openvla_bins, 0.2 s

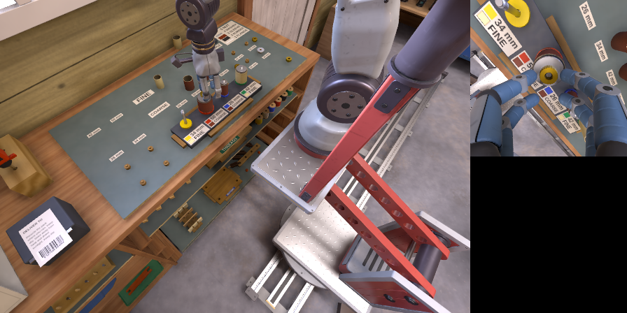R -82 -210 702, 0 50 87, -30 -83 47, 29, tips 19 -22 147, 18 23 147, -18 21 146, -18 -22 147. Base. Camera 1444, 1 -49 -87

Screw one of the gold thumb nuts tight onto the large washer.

125 124 131 129 86 54 59 128 128 128 128 128 128 128 128 128 128 128 128 128 128 128
